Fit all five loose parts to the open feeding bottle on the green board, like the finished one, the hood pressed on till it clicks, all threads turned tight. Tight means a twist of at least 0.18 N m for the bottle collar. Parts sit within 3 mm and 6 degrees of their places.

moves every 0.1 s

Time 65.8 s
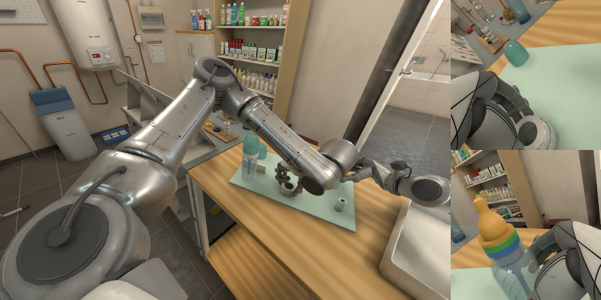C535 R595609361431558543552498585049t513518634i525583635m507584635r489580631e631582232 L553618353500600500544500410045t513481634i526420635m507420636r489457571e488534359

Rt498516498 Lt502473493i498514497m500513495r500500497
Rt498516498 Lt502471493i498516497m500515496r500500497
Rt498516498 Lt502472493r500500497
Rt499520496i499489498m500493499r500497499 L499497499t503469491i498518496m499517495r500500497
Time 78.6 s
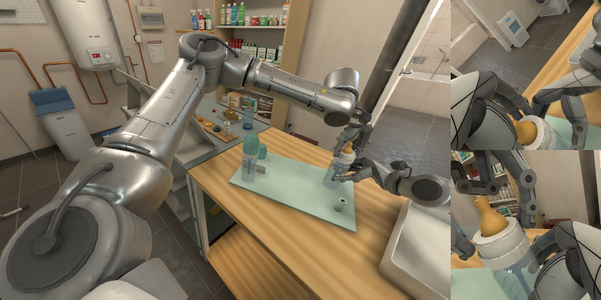C535 R595609361431558543552498585047t513519634i525582635m507583635r490580631e631582232 L595587361499600499407499462055t513486634i526415636m507414636r489454562e483521356

Rt501537489 L500500499501449500500t500502500i499494500
Rt501537489 L500500499501448500500i499499500r500501506
Rt501537489 L500499499501447500500i500501500m500500499r500502505
Rt501537489 L499499500501447501500e546495477
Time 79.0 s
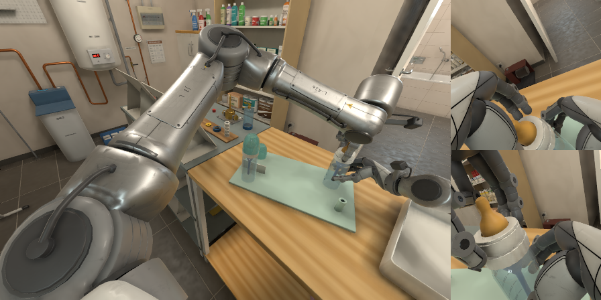C535 R595609361431558543552498585047t513519634i525582635m507583635r490580631e631582232 L596587361501600499461499408059t512487634i526412636m507412635r489456570e494518351

Rt501537489 L499499500501447502500
Rt501537489r500496500 L499499499501447502500r500500501e551502471
Rt501537489 L499499499501447502500
Rt501537489 L498500498501448502500
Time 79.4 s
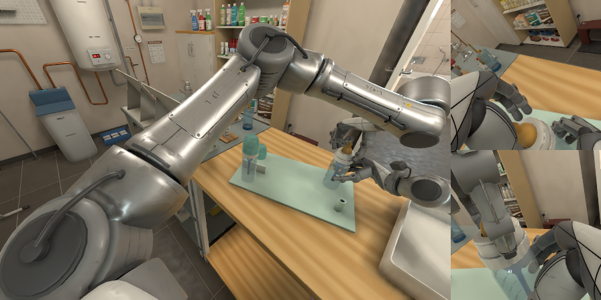C535 R595609361431558543552498585047t513519634i525582635m507583635r489580631e631582232 L595587362501600499537499407058t512487634i526412636m507412635r489456571e513518341

Rt501537489 L497501498500448502500e550513462
Rt501536489 L497501498500447502500e553510450
Rt501537489 L499498497501460501500e543511457
Rt501537489r500495499 L500497497501482501500
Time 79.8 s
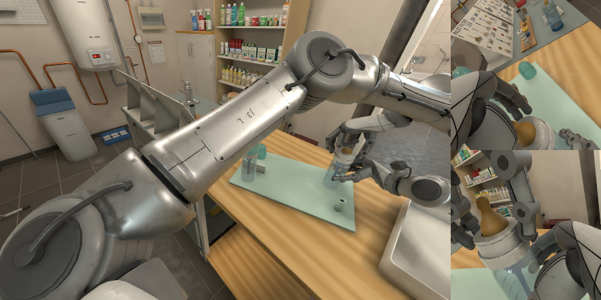C535 R595609361431558543552498585047t513519634i525582635m507583635r489580631e631582232 L595587361501600500585500448058t512487634i526412636m507412635r489456571e531521325

Rt501536489
Rt501536489
Rt501536489
Rt501537489
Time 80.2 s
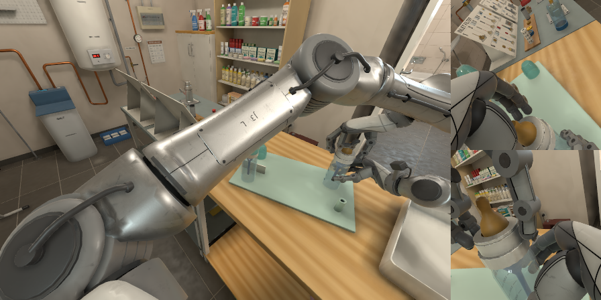C535 R595609361431558543552498585048t513519634i525582635m507583635r489580631e631582232 L595587361500600500586500448058t512487634i526412636m507412635r489456571e533522323

Rt501537489
Rt501536489 L497500500
Rt501536489
Rt501536489
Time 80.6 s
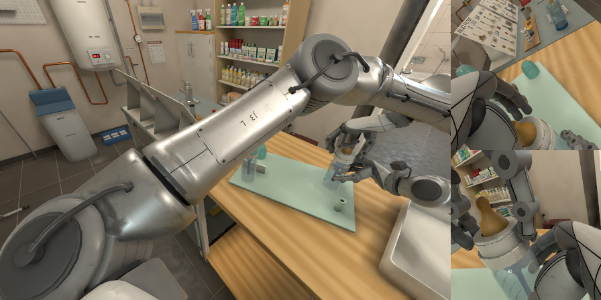C535 R595609361431558543552498585048t513519634i525582635m507583635r489580631e631582232 L595587361500600500585500448058t512487634i526412636m507412635r489456571e532522323

Rt501537490
Rt501536490
Rt501536490 Lt500498500i500502500m500502500
Rt501537489 L498499499500503499500t501494500i500506500m500505500
Rt502537489 L499499499500506499500t501491500i500509500m500508500
Rt501537489 L498499499500509500500t502489500i500511500m500510500
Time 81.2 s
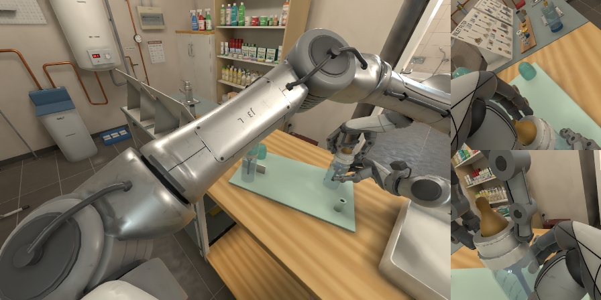C535 R595609361431558543552498585048t513519634i525582635m507583635r489579631e631582232 L595587361500600500583500444049t513483634i526417636m507417635r489456571e531521324

Rt501537490 L498499500500515500500t500499500i500500499m500499500
Rt501537490 L498499501500530500500t500492498i499502499m500501499r500500499e481482512
Rt501537490 L499499501500545500500t501481496i499506498m500505498r500500497
Rt501537489 L498499500499552500500t502473494i499511498m500511497
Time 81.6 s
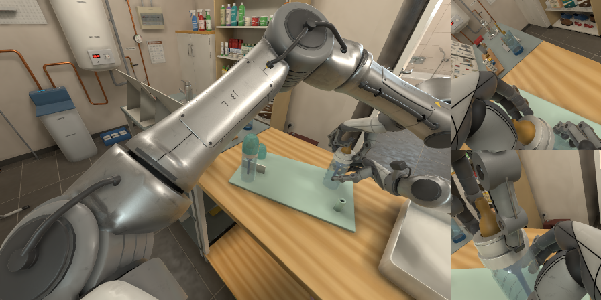C535 R595609361431558543552498585048t513519634i525582635m507583635r489579631e631582232 L595587361499600500544501410044t514480634i525420635m507419635r489456569e522513329

Rt502537489 L498499500499553499500t502475494i499511498r500500497e458482526
Rt502537489 L498499501499552499500t502473494i499514498m499514497r500500497
Rt501536490i498480495 L498499500499553499500t502473494r500500497
Rt502537489r500496499 L499500500499553498500t502473493r500499497e454503530
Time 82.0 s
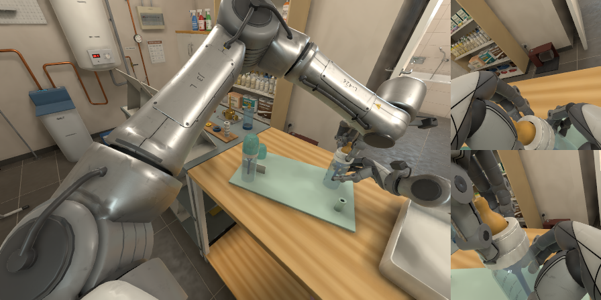C535 R595609361431558543552498585048t513519634i525582635m507583635r489580631e631582232 L595587361499600500478500403043t514480634i526421635m506420635r489456566e504507340

Rt502536490 L498500500499553498500t502472493r500499497
Rt502536490 L498500500499553499500t502472493r500499497
Rt502536490 L498500500499552499500t502472493r500499497e469514520
Rt502537489 L499500500498547499500t502472493
